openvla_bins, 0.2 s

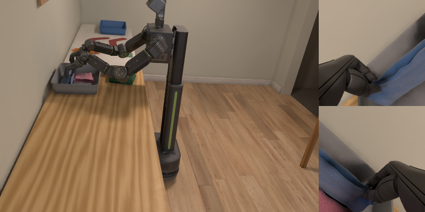R -672 -328 2355, -27 87 42, -96 -18 -23, 3, tips 12 28 106, 18 44 106, 3 44 105, -11 39 102, -23 40 92. L -644 -212 2145, -27 87 42, 96 18 23, 2, tips 14 -28 106, 18 -43 106, 1 -43 106, -10 -39 102, -23 -40 91. Base. Camera 964, 10 -89 -46

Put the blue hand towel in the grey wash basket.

131 131 131 128 128 128 0 128 128 128 128 128 128 128 128 128 128 128 128 128 128 128 132 131 130 128 128 128 0 128 128 128 128 128 128 128 128 128 128 128 128 128 128 128 128 128 128
